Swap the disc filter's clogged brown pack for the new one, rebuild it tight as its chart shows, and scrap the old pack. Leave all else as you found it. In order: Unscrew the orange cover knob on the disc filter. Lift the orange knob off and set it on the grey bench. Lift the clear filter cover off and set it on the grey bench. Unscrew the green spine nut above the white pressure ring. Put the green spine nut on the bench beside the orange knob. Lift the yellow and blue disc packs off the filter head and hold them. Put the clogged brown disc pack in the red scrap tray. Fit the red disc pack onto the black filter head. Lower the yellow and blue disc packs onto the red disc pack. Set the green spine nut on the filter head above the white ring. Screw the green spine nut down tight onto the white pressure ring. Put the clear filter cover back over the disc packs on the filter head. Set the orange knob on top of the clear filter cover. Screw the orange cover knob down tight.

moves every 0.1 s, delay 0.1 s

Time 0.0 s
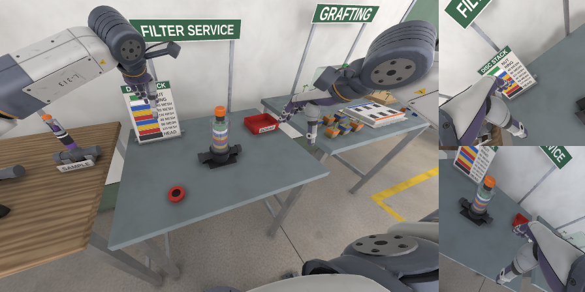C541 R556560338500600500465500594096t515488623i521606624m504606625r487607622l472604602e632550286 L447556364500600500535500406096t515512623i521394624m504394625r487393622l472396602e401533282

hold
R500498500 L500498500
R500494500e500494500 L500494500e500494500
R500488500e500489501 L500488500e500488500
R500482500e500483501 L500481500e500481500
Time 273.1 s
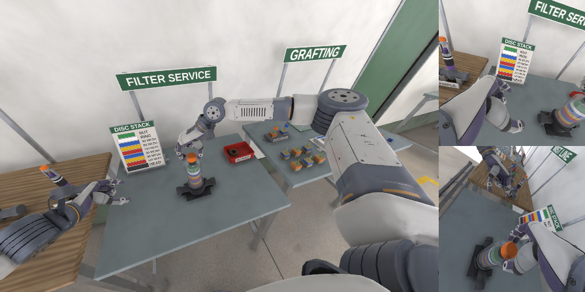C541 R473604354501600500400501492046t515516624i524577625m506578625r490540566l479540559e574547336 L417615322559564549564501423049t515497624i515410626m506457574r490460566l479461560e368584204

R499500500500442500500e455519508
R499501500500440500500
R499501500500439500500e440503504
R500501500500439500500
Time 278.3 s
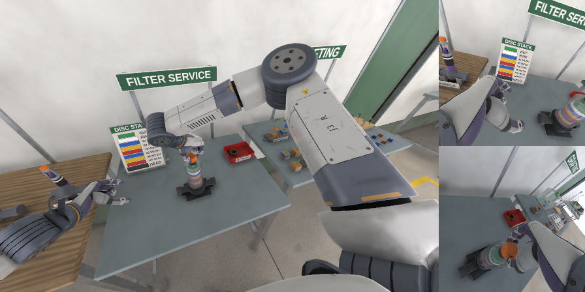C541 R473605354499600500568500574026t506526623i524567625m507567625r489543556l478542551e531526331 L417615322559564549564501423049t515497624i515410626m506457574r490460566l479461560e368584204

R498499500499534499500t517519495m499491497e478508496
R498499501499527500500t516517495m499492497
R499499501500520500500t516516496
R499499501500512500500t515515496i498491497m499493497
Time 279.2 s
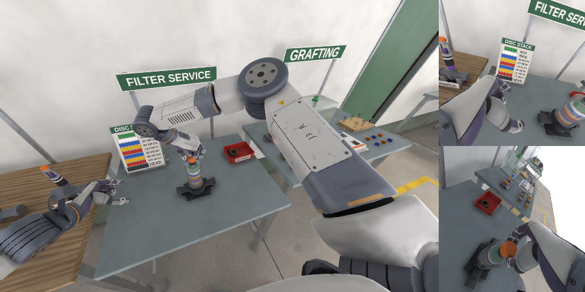C541 R473605354500600500594500535026t508527623i525568625m506567625r489543556l478542551e525530330 L417615322559564549564501423049t515497624i515410626m506457574r490460566l479461560e368584204

R499499502500514500500i497489497
R499499502500522500500
R499499502500525500500t517517495e490509499
R499499502500521500500
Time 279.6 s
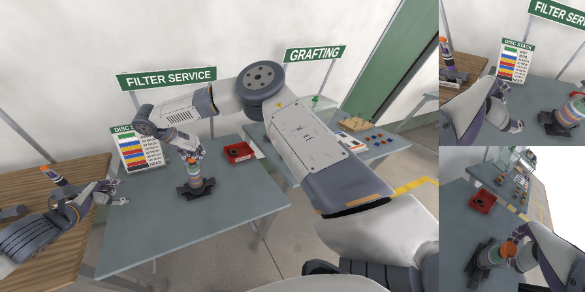C541 R473605354500600501598500522026t507527623i524568625m505567624r489543556l478542551e523531330 L417615322559564549564501423049t515497624i515410626m506457574r490460566l479461560e368584204

hold
R499499501
hold
hold
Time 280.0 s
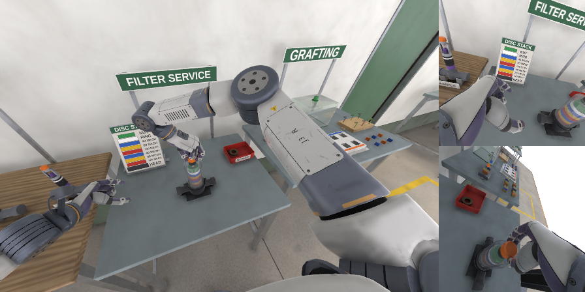C541 R473605354500600501600500505026t506527623i524568625m505568624r489543556l478542551e522533329 L417615322559564549564501423049t515497624i515410626m506457574r490460566l479461560e368584204

Rt510508499i498494499m500496499
Rt499500500i500499500m500499500
Rt500498500i500502500m500502500
R499499501499502500500t501496500i500504500m500504500
Rt505488501i500511500m500511500r500499502l500499501
Rt507474500i500525499m500525499r501497503l500500503
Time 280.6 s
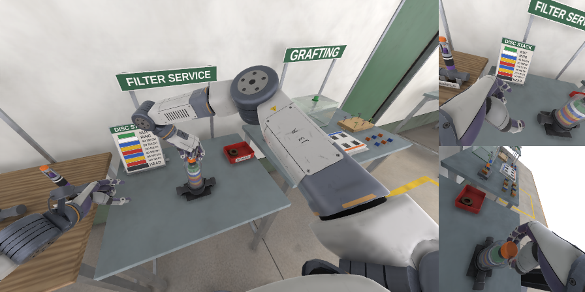C541 R473604354500600501600500504031t504525623i525570625m505570625r489543556l478542551e521533329 L417615322559564549564501423049t515497624i515410626m506457574r490460566l479461560e368584204

Rt508475501i499523500m501523500r500498506l500499504
Rt506484501i499514500m501514500r500499504l501497504
Rr500500503l501498505
Rt502500500r500500502
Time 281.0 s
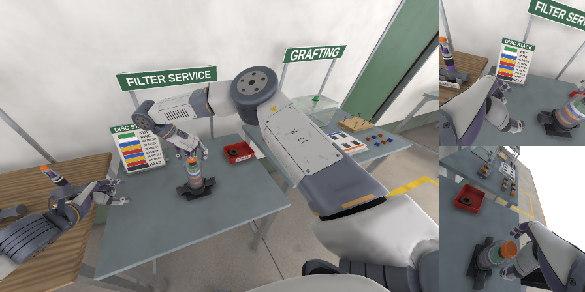C541 R473604354500600500600500503080t513499624i524595625m506594625r490540561l478540555e521533329 L417615322559564549564501423049t515497624i515410626m506457574r490460566l479461560e368584204

R500497500r500500502
R500491500r500500502l500500502
R500479500r500500502
R501466500r500500502e503479494
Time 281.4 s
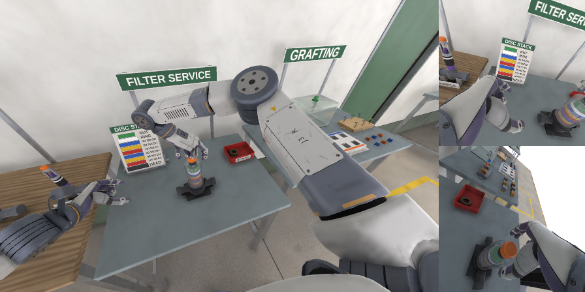C541 R473603354500600500600500503080t514500624i524594626m506594625r490540564l478539559e522533329 L417615322559564549564501423049t515497624i515410626m506457574r490460566l479461560e368584204

R507462499500498500500r500500502e507468491
R517467499500495500500e518466493
R532479498500490500500e534470498
R546489499500486500500e549476503
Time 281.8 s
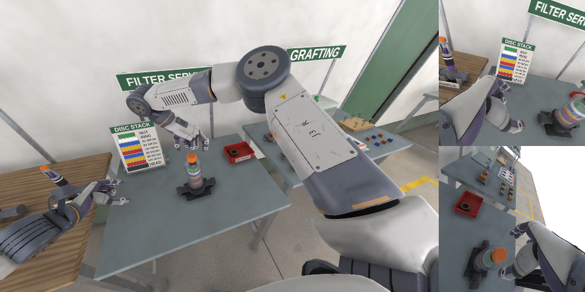C541 R476591354500600500600500506080t514499624i524594626m506594625r490540566l478539560e525523327 L417615322559564549564501423049t515497624i515410626m506457574r490460566l479461560e368584204

R555496499500483500500e559480503
R559498498500482500500e563483501
R557498497500483500500e562487498
R552498497500484500500e558491495
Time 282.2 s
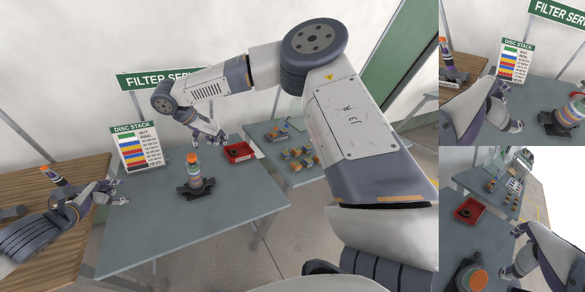C541 R497588354499600501596501529080t514499624i524594626m506594625r490540566l478539560e551513327 L417615322559564549564501423049t515497624i515410626m506457574r490460566l479461560e368584204

R543498498500487499500e548494494
R531499499499490499500e534497494
R517500499
R507500500500498500500
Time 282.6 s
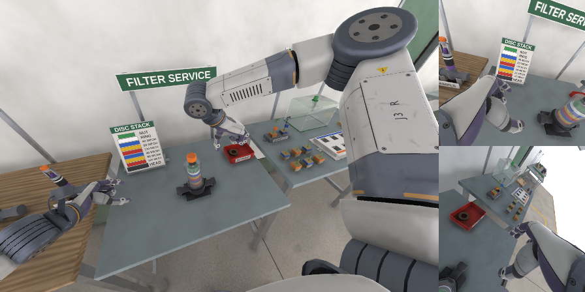C541 R512587353499600500590500543080t514499624i524594626m506594625r490540566l478539560e564512326 L417615322559564549564501423049t515497624i515410626m506457574r490460566l479461560e368584204

hold
hold
hold
hold
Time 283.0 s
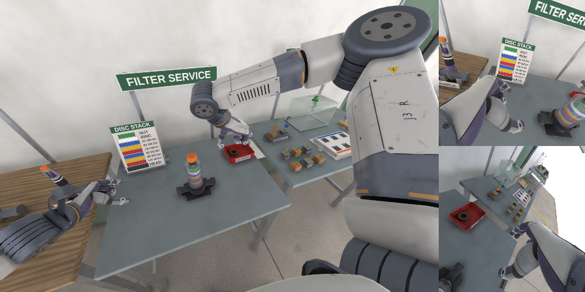C541 R514587353499600500589501545080t514499624i524594626m506594625r490540566l478539560e567512325 L417615322559564549564501423049t515497624i515410626m506457574r490460566l479461560e368584204

hold
hold
hold
hold
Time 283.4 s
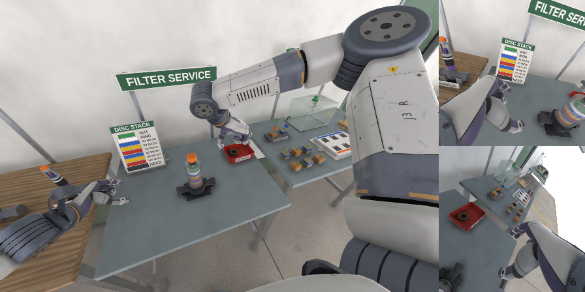C541 R514587353499600500589500545080t514499624i524594626m506594625r490540566l478539560e567512325 L417615322559564549564501423049t515497624i515410626m506457574r490460566l479461560e368584204

hold
hold
hold
hold
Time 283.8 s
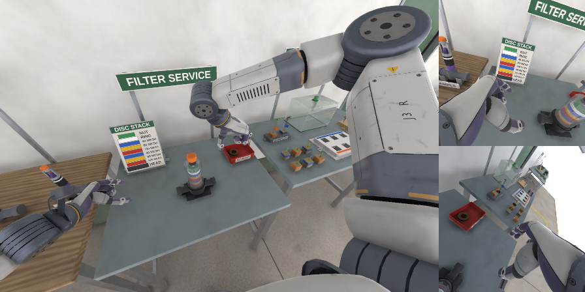C541 R514587353499600500589500545080t514499624i524594626m506594625r490540566l478539560e567512325 L417615322559564549564501423049t515497624i515410626m506457574r490460566l479461560e368584204

done
